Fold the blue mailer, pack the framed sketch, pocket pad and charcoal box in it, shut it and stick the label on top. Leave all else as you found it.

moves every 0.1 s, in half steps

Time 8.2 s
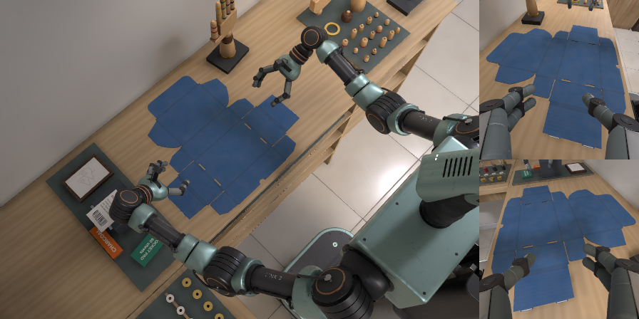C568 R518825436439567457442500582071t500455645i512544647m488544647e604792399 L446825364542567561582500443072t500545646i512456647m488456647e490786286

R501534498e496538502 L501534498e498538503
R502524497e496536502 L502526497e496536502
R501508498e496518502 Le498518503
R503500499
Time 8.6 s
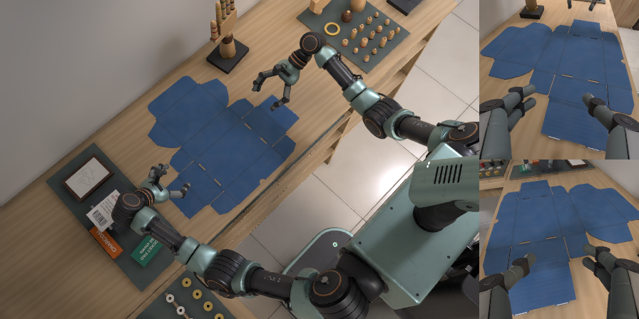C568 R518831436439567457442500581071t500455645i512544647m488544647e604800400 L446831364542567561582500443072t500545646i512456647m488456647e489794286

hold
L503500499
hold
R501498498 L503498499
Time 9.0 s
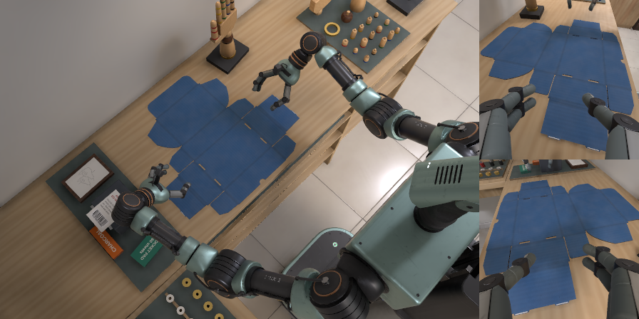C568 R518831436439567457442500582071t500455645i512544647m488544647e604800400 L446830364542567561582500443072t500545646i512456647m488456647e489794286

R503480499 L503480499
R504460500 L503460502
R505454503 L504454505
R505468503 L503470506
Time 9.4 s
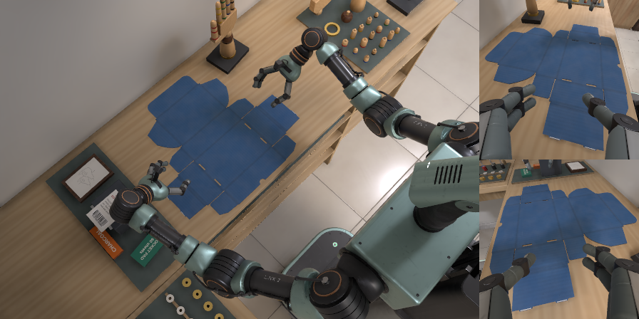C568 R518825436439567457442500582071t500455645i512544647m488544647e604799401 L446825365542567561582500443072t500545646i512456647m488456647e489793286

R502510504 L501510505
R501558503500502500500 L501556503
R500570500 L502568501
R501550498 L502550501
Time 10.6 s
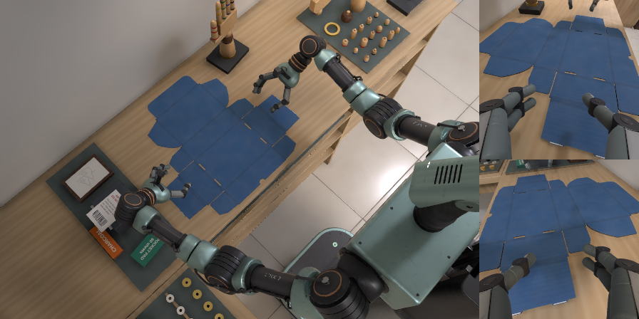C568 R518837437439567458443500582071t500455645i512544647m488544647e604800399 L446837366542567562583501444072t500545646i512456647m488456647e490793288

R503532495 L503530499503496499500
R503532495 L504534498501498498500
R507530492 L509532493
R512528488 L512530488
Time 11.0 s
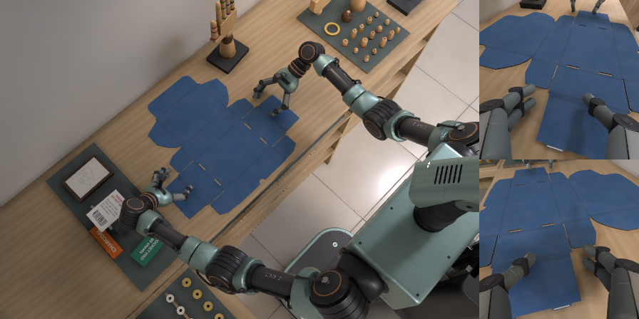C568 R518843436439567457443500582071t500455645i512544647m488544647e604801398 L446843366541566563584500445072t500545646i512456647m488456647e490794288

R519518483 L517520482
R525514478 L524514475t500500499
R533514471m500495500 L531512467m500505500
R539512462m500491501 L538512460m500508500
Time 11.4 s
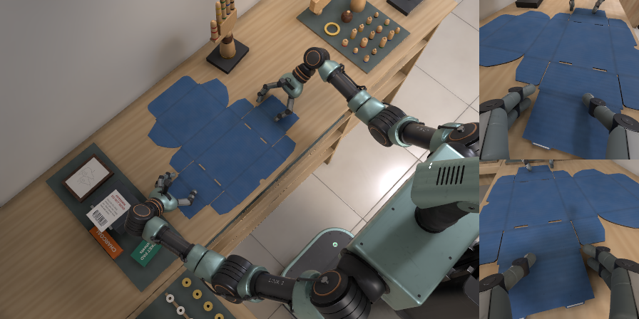C568 R522845432437566459443497582075t500455645i512544647m488552646e609806395 L450845362540565564584503445075t500545645i512456647m488448646e494800282

R544512456m500488501 L543510455496502495500m500511500
R545510455494500494500m500486501 L544510454m500513500
R540510461m500484501 L538510460m500515500
R533510468m500482501 L531510467m500515501
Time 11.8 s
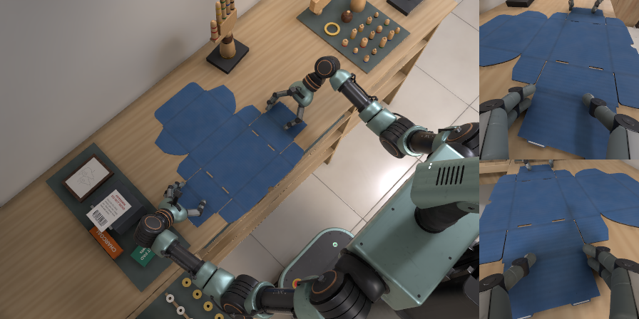C568 R530845424437567459443497582075t500456645i512544647m488552646e619812388 L458845354540565564583503445075t500545645i512456647m488449646e500806271

R521510480m500482500 L519510479m500516501
R512512488m500482500 L512510488m500516501
Rm500483500 Lm500516500
Rm500483500
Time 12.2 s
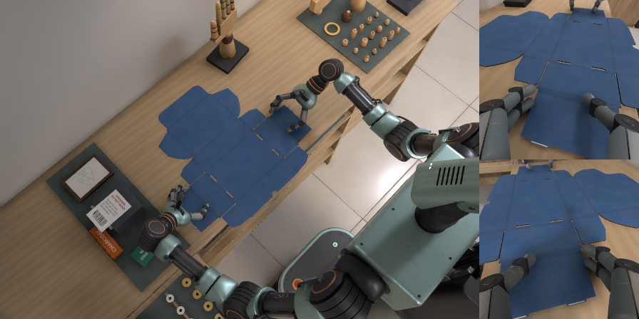C568 R532845422437566459443497582073t500455645i512544647m488547646e621813387 L460845352540565564583503445073t500545645i512456647m488453646e501807268

R506510494t500502501i500497500m500488500 L508508495t500503500i500497499m500512500
R502496497i500498500m500496500 L508494495t500508500i500492499m500506501
R496474502t500508500i500494500m500494500 L506472494i500492500m500504502
R485438514495502497500t500514498i500490499m500491499 L506438497498502496500m500499501
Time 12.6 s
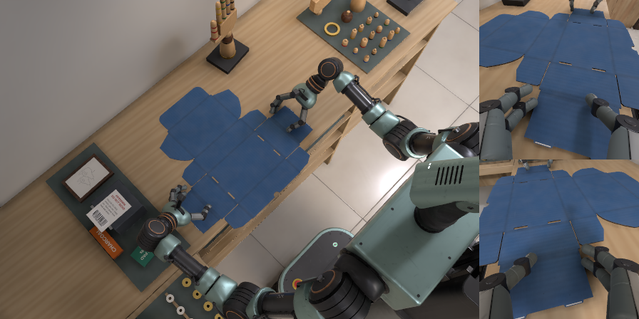C568 R532845422439567458443499582068t500457646i512542647m488542647e620813388 L460845351541566563583501445077t500549645i512452646m488459647e501807267

R480408523494504499500t500499500i500499500m500499500 L508410498m500491500
R479412524488510500500t500495500 L526412499503508495500m500490499
R476432525480518502500 L546424501507516492500
R475456522475524504500t500497500 L567444505512524491500
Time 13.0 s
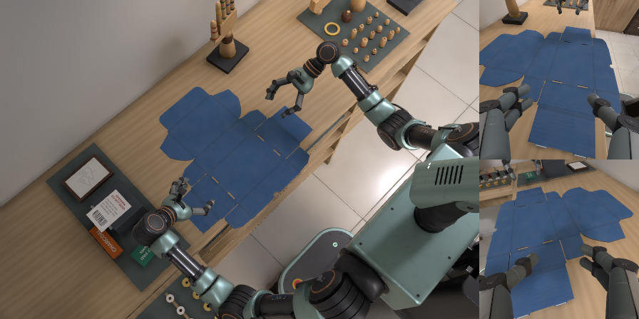C568 R526827428436563457449507586063t500459645i512540647m488540646e616808395 L465826351547563562580499440086t500552645i512448647m488450647e498805265

R479474520472526504500m500501500 L579462507515528490500
R480482518472526504500i500501500 L586478507516530489500m500499500
R481484517472524504500 L586488504516530489500m500499500
R479484516472524504500 L586496504518530490500
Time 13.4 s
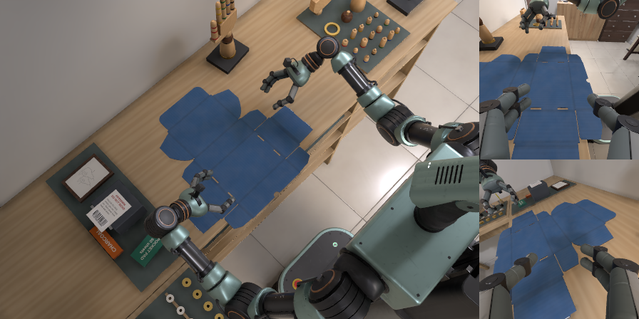C568 R521822432426552458465524591065t500458645i512540647m488541646e615806397 L483820353564552557566502424087t500552645i512448647m488449647e503809267

R479484516473526503500 L585502506518530490500
R481486517473526503500 L564530505512524491500
R482490515472526504500 L544564505509516493500
R482494515472524504500 L521574503505508496500
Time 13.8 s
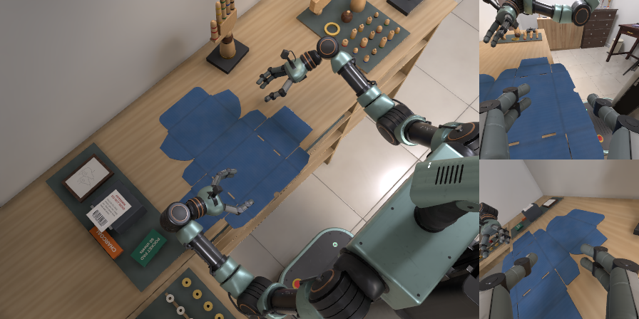C568 R517819436417542463482543589065t500458645i512541647m488541646e615806397 L497827354576543549552506415087t500553645i512448647m488448647e511814272

R479496516474524505500 L508562502501504498500
R479496516472524504500 L503552502
R479498516472524504500 L505548503
R479498516472524504500 L507544504501502503500
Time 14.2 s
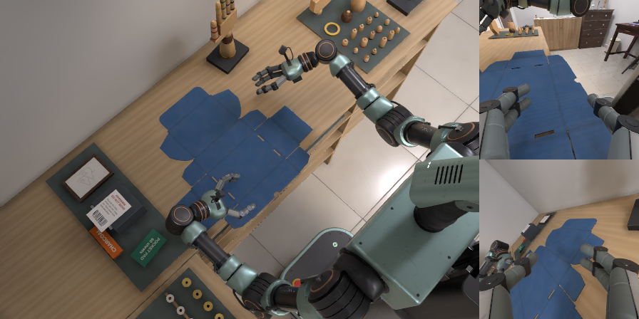C568 R512818439411534469494558581065t500458645i512541647m488541646e614807396 L498838355577541548550506414087t500553645i512448647m488448647e514815275

R483502513473524503500 L505536503505504503500
R485528514476520502500 L505524499515504509500
R486560512482514503500 L506508494527500514500
R491568507489510503500 L505500491533498515500
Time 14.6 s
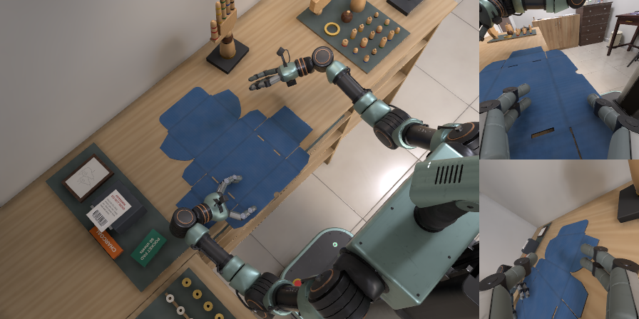C568 R507825444406526478505574567065t500458645i512541647m488541646e613807394 L500845355576540551548519414087t500553645i512448647m488448647e516816273

R496558500 L505500491533498515500
R483546490502500497500 L503502495522500510500
R459534478506498494500 L501500498509500505500t500501501
R444520469508498495500 L500500500
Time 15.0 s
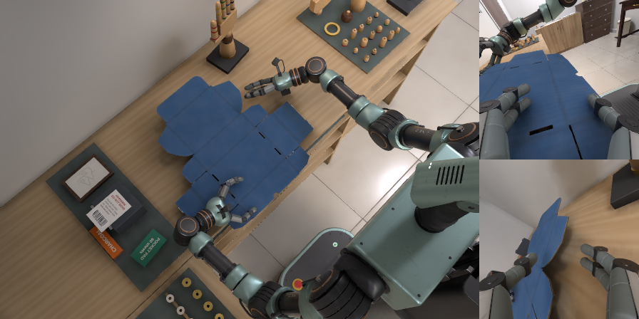C568 R503836442406527479506574567065t500458645i512541647m488541646e607806393 L500845354573537557546535418088t500553645i512448647m488448647e517817269

R442510464509496496500
R442502461508496498500 Lt500501500
R445500460508496498500
R443498459508496498500
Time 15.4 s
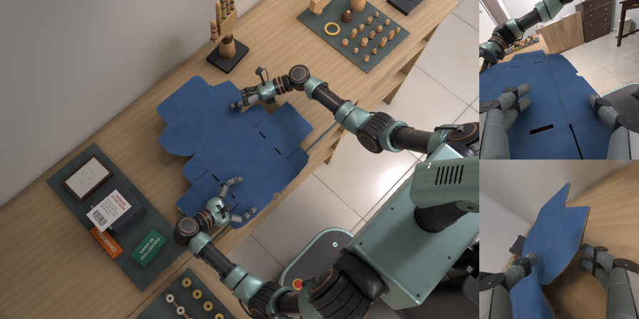C568 R491838435407530478506570571065t500458645i512541647m488541646e598804390 L500845354573537557546535418088t500553646i512448647m488448647e517817269

R447498464511496497500
R464496474508496498500 L500502500492500493500
R487498487 L500504500483498485500
L499504502479498481500
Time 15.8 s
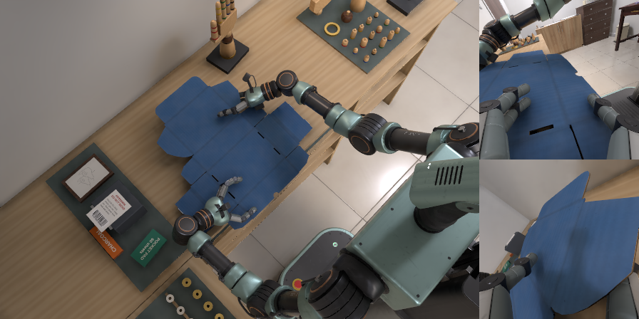C568 R482838428408533478505565575065t500458645i512541647m488541646e592802388 L500845354575536556548528417088t500553646i512448647m488448647e516816270

L499506502477498480500
L499506502476498479500t500501499
L500508500476498479500
L499510502474496480500t500502499
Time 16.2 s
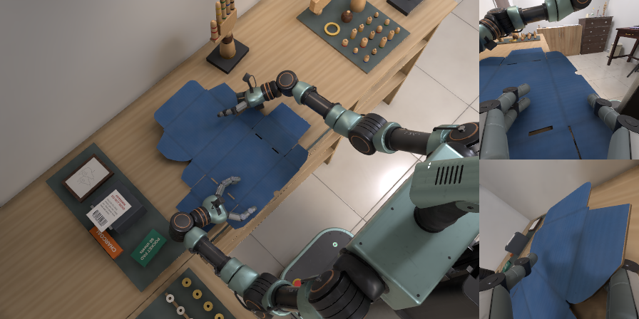C568 R482838428408532478505566575066t500458645i512541646m488541646e592802388 L499845355579533552552508415089t500553645i512448647m488446646e514815275

L499512502473494482500t500501500
L501514498479494488500t500500501
L502518497t500499501m500501501
Ri500498500 L502520497487498495500
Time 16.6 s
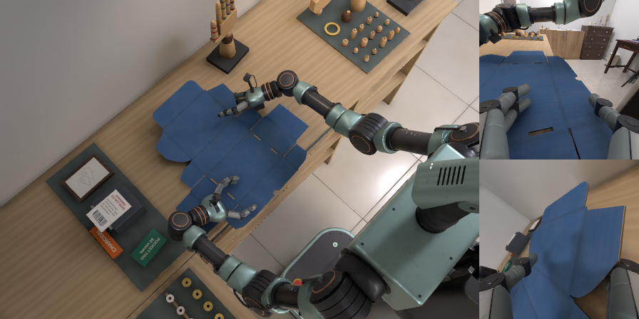C568 R482838428408532477505566575066t500458645i512542647m488541646e592801388 L499845356580531552555499416089t500554646i512448647m488448646e513814276

L501520494487500495500t500499500
hold
R500498500502498501500i500497500 L503520495t500498500i500502500m500503501
R500488493510490503500 L504520498487494495500t500497500m500503500
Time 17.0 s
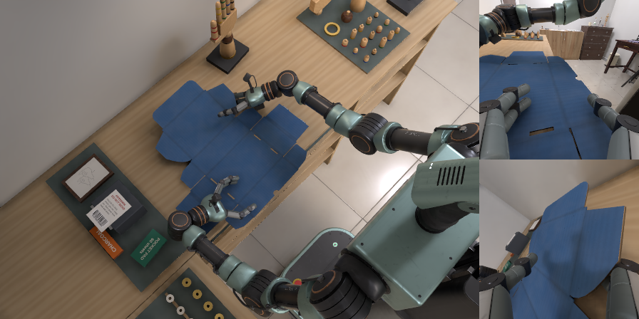C568 R482838428408532477504566575066t500458645i512542646m488541646e592801388 L498845356580530552555499416087t500553646i512448647m488449646e513814277

R499474486520480505500 L504522500485488494500t500491500i500507500m500508500
R501464479524474507500 L504524500485486494500t500484499i500513500m500513500
R502462478525470508500 L505524499485488494500t500479498i500517499m500517500
R508460479522468510500i500496500 L508524498488490493500t500482498i500515499m500518500
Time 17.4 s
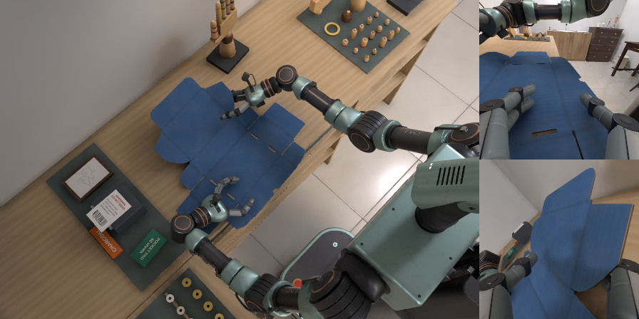C568 R483832424411532467487553584067t500458645i512543646m488541646e591800389 L498845357575530559562499421064t500538645i512460647m488453645e515815274

R517454480518468513500i500495500 L511524497489492491500t500481496i500517497m500525498
R529450478514466515500i500494500 L511524497489492491500t500509501i500495500m500505501
R540446475511466516500 L514524496487492490500t500511502i500495501m500508501
R550450471510466515500i500493500 L514524496489494491500i500492502m500506502
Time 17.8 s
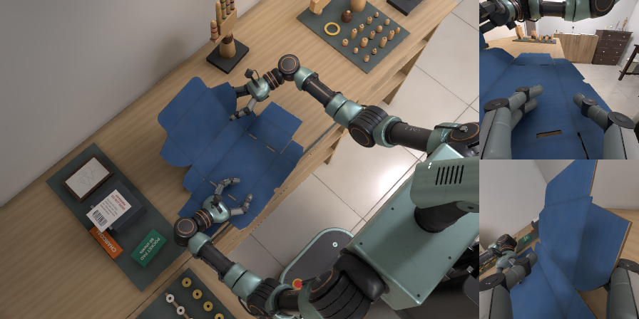C568 R489822420418527450463541583066t500458645i512543646m488541646e592798392 L498845359571528564567498426054t500534645i512466646m488459645e517816271

R554456467509464517500 L514526499491494492500m500507502
R563464460509464517500 L513526501491492492500i500499500m500508502
R569472455509468517500 L514526504489494491500t500501500m500508502
R570486448510476515500 L515524502489498491500
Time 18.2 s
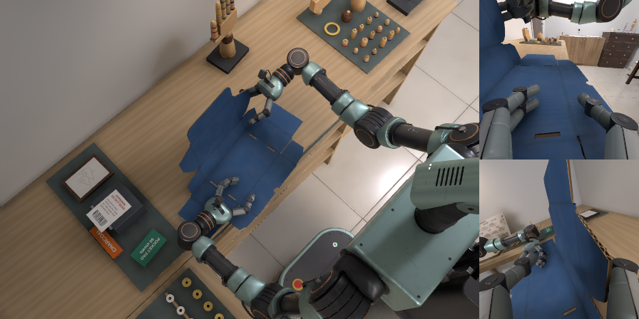C568 R502814411429522433439529574065t500458645i512538647m488543647e597802392 L498845359568526569572499430058t500537645i512463647m488462646e519817268

R570498444510484515500m500497500 Lm500507502
R570510441511490513500i500501500 L509524496488500493500
R567518442511494513500i500503500m500496500
R540522468517496519500i500504500m500495500 Lm500505502
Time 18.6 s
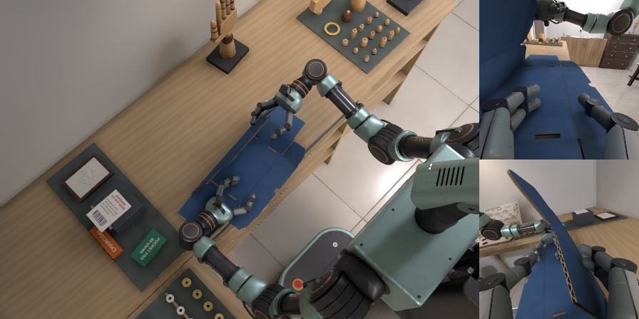C568 R517815398433521429431516571065t500458645i512538647m488544646e610813383 L499845360567525570573499431057t500538645i512463646m488464647e520818268

R504526500522498525500i500499500m500498500
R473532530525498524500t500501500i500501500m500495500
R453540549524500521500t500502500i500499500m500499500
R450554549521502519500t500503500i500498500m500497500 Lm500505501
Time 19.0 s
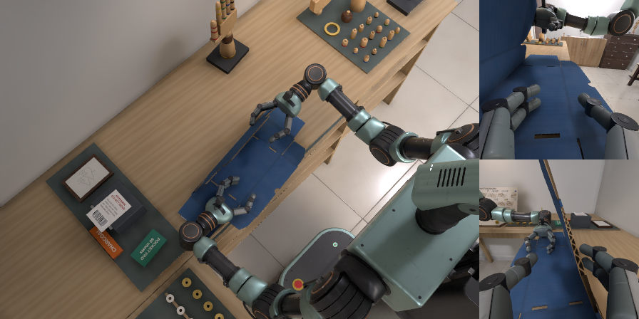C568 R513822402430522432429491570064t500459645i512539647m488542647e608811384 L499845360567525570573499431057t500538645i512463646m488464647e519818268

R458568543519502516500t500507500i500495500m500495500
R475572527519500511500t500510499i500492499m500492499 Lm500504500
R488570516520500509500t500499500i500499500m500498500 Lm500503500
R496564507524496507500t500496500i500501500
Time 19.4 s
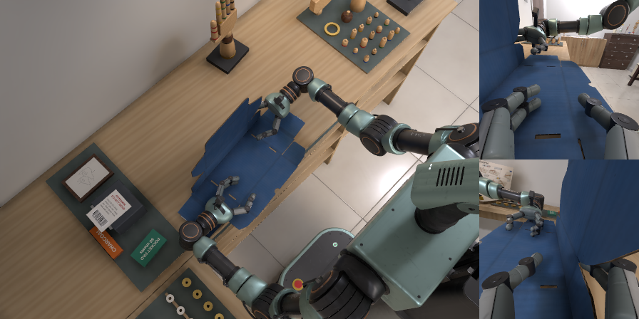C568 R506837409427523435431474568053t500466645i512536646m488536646e601806389 L499845360567525570573499431057t500538645i512463646m488464647e520818268

R501552503527492502500i500502500
R503538499519494500500 Lm500503501
R504528498m500501500
R504524498503502499500 Lm500503501
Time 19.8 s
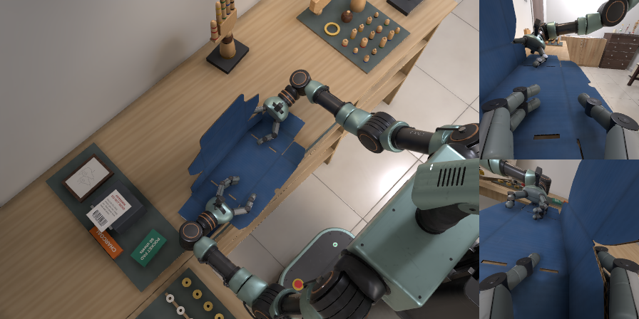C568 R507844409430530436429465561060t500463645i512541646m488538646e599804390 L499845359567525570572499431058t500538645i512463646m488463646e520818268

R503530499t500498501i500496500
R503530499i500495500
Rt500495501i500494500 Lm500506501
R499528502t500493501i500493500
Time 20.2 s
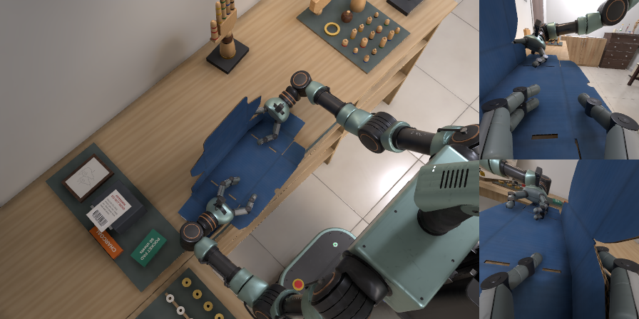C568 R507844408430530435429465561057t500466644i512542647m488538646e599804391 L499845359567526570573499431059t500538645i512463646m488461646e520818268

Rt500492502
Rt500491502i500492500 Lm500507501
R500528500505502499500t500491502i500492500
R500530500503502495500t500490502i500492500
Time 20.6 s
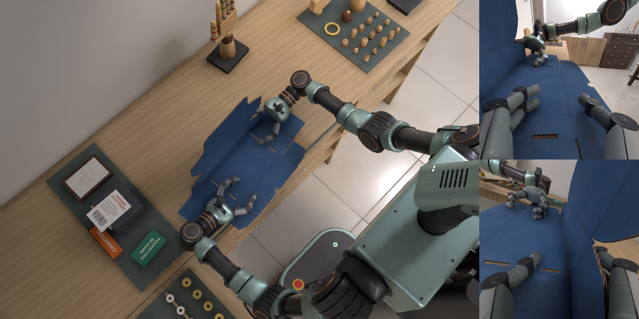C568 R507844408430530435429466561057t500465645i512540647m488538646e598803391 L499845359567526570573499431058t500538645i512463646m488461647e520818268

R500532500498502492500t500489502i500492500 Lm500508501
R500532500495502488500
R501534498495502488500t500488501i500493499
R502532497500500493500t500487501m500500501
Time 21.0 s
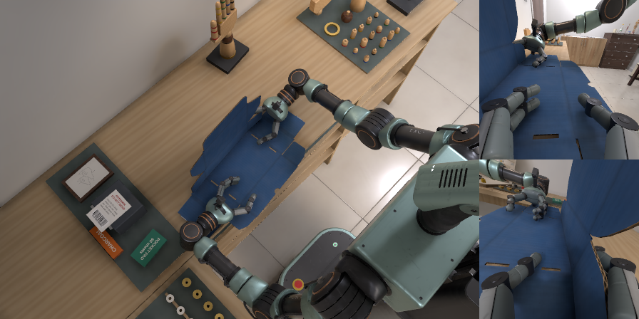C568 R507845409432531434427475563056t500464646i512537647m488538646e596801393 L499845359567526570573499431058t500538645i512463646m488462647e519818268

Rt500487501i500495499
Rt500486501m500499500
Ri500496499 Lm500508500
Rt500485500m500500499 L508522498
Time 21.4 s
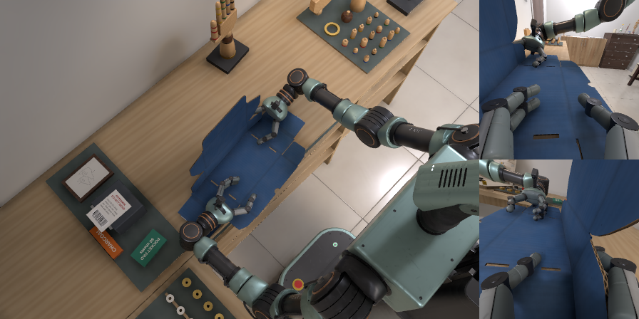C568 R507845409433531433426476563056t500464645i512536646m488537647e596800393 L499845359567526570573499431058t500538645i512463646m488463647e519818268

L508504498
Rt500484501i500497500 L508484498
Rt500484501 L510482503491490499500
Ri500498500 L510488506493476508500m500501500
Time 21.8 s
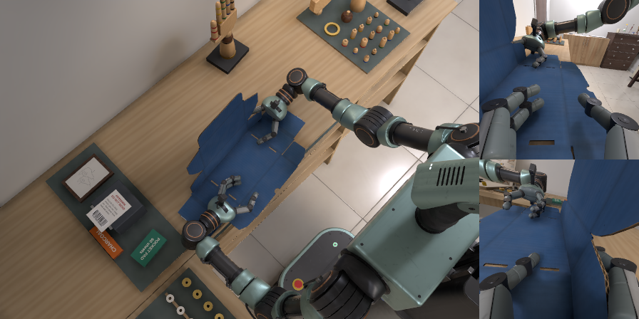C568 R506845409433531433426476563058t500462645i512537647m488538646e596800393 L501843360563529572576496435054t500538645i512463646m488469647e521818266

L512498503493468512500m500495500
L511500504495466513500m500494500
Rt500484500 L510502506496466514500
Ri500498499 L512502507496466514500m500497500
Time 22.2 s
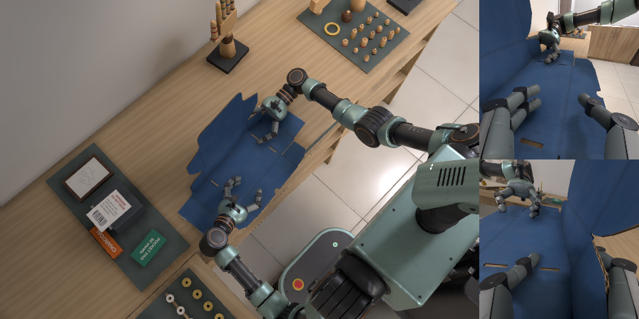C568 R506845409433531433426476563058t500462645i512537647m488538646e596800393 L503843361540538584590503456057t500538645i512463646m488464647e533821256

Ri500498500 L512502507496466514500
L512502507496466514500
Rt500485501i500498500 L512502507496466514500
Ri500498500 L511502504496466514500
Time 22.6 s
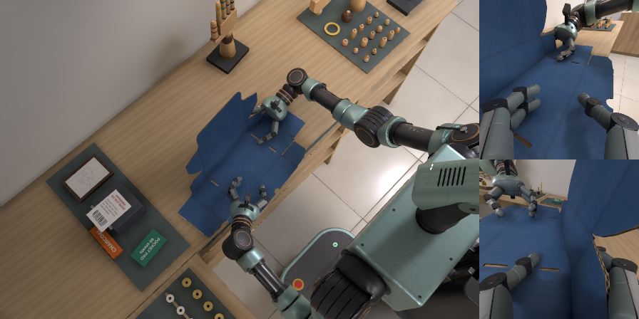C568 R506845409433531433426476563059t500462645i512538647m488538646e596800393 L505843362513543589597512480058t500538645i512463646m488463647e549822253

L512494491497474512500
L512486472499482513500
L510480448500492516500
L508478428501500517500
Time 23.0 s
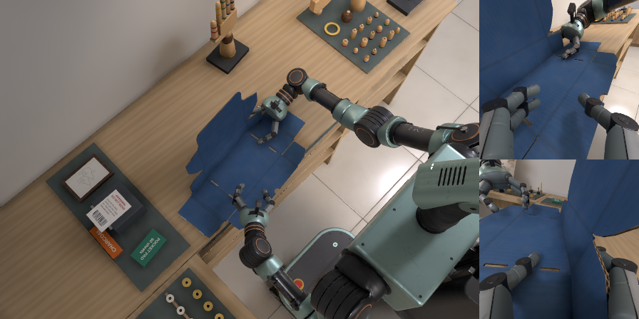C568 R506845409432531433426476563059t500462645i512538647m488538646e596800393 L507840354498544590597523491058t500538645i512463646m488463647e561819246

L503486416500504519500
L500496414502506520500
L497510422503506523500
Rt500485501 L495524434501506526500
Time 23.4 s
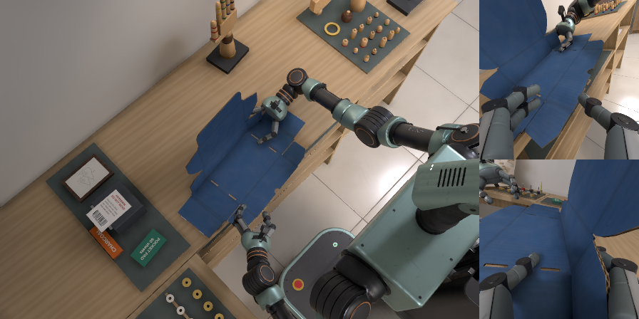C568 R506845409433531433426476563059t500462645i512538647m488538646e596800393 L507840337495542590592538487058t500538645i512463646m488463647e553808220

L494540471502506529500
L495548513503508530500
L491532543503506523500
L486506552500506512500
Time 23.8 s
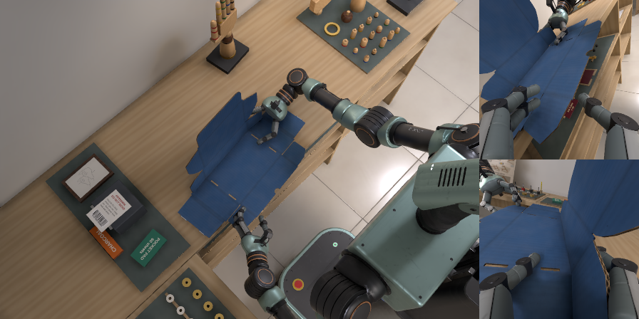C568 R506845409432531433426476563058t500462645i512538647m488538646e596800393 L505847340492539592582554484058t500538645i512463646m488463647e557809223

L489482549499506506500
L502466540500506504500
L510452538501504505500
L513446538500504504500
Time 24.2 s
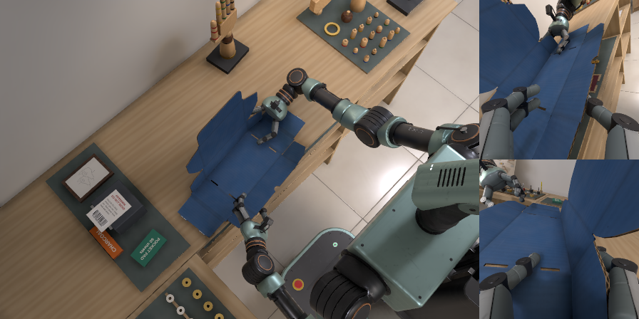C568 R506845409433531433426476563058t500462645i512538647m488538646e596800393 L506840348494539592579558480060t500541645i512463646m488463647e559815233

L510448546501504503500
L505458554500504500500t500496500
L496464562500506500500t500495500
L486468564500506500500t500494500
